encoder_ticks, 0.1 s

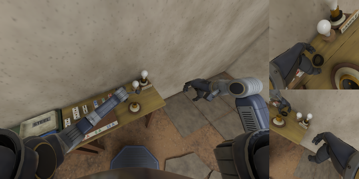R joints 93 51 -78 116 65 -78 -12, 408 -309 243, 0 0 -100, 91 42 0, 50, tips 15 14 124, 24 79 125, 6 79 126, -10 40 66, -21 39 60. L joints 26 27 -71 78 -6 -66 59, 521 80 35, 0 0 -100, -99 -17 0, 70, tips 15 -4 125, 24 -89 126, 6 -89 125, -10 -40 66, -22 -39 59. Torso joints 687. Base. Head 0 55. Camera 104 -1 737, 56 0 -83, 0 -100 0
3104,2629,1156,3366,2786,1159,1908,50,15,14,124,24,79,125,6,79,126,-10,40,66,-21,39,60,2341,2352,1240,2939,1979,1292,2720,70,15,-4,125,24,-89,126,6,-89,125,-10,-40,66,-22,-39,59,687,0,0,2048,2048,2679

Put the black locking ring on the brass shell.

3104,2629,1155,3366,2785,1160,1908,50,15,14,124,24,78,125,6,79,125,-10,41,65,-21,40,59,2340,2353,1227,2909,1976,1319,2739,70,15,-4,125,24,-88,126,6,-88,125,-10,-40,67,-21,-39,59,688,0,0,2048,2049,2679
